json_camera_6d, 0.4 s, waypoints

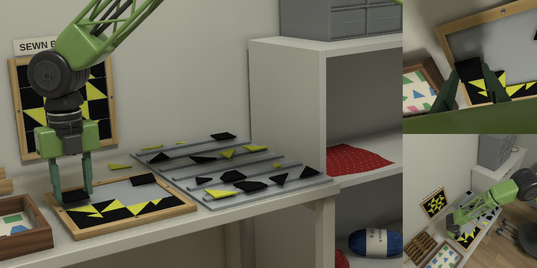R -246 118 1168, 5 96 26, 89 -16 43, 49. Base. Camera 442, -5 -96 -27
{"arm": {"position": [-0.246, 0.118, 1.168], "rotation": [-0.454, -0.211, 0.866, 0.889, -0.163, 0.427], "gripper": 0.049}, "base": [0.000, 0.000, 0.000]}

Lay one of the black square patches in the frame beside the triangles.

{"arm": {"position": [-0.245, 0.127, 1.170], "rotation": [-0.454, -0.211, 0.866, 0.890, -0.164, 0.427], "gripper": 0.045}, "base": [0.000, 0.000, 0.000]}
